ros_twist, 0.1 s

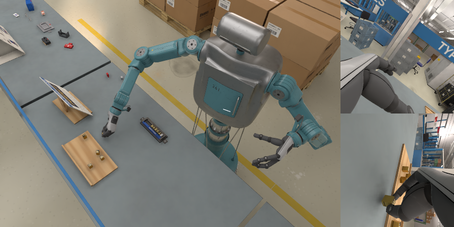R 597 -444 33, 47 -48 -74, 71 70 0, 6, tips 16 31 124, 16 60 125, 7 43 72. L 417 281 384, 39 -89 -25, -90 -42 8, 96, tips 15 12 123, 21 -106 124, 4 -106 125. Base. Camera 1039 290 1251, -51 -34 -79, -59 80 3

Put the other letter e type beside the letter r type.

right_twist: {linear: {x: -0.024, y: 0.015, z: 0.170}, angular: {x: 0.05, y: 0.05, z: -0.26}}
right_gripper: {position: 0.000}
right_thumb: {thumb_x: 0.000, thumb_y: 0.000, thumb_z: 0.000}
right_index: {index_x: 0.000, index_y: 0.000, index_z: 0.000}
right_middle: {middle_x: 0.000, middle_y: 0.000, middle_z: -0.009}
left_twist: {linear: {x: 0.000, y: 0.000, z: 0.000}, angular: {x: 0.00, y: 0.00, z: 0.00}}
left_gripper: {position: 0.096}
left_thumb: {thumb_x: 0.000, thumb_y: 0.000, thumb_z: 0.000}
left_index: {index_x: 0.000, index_y: 0.000, index_z: 0.000}
left_middle: {middle_x: 0.000, middle_y: 0.000, middle_z: 0.000}
cmd_vel: {linear: {x: 0.000, y: 0.000}, angular: {z: 0.00}}
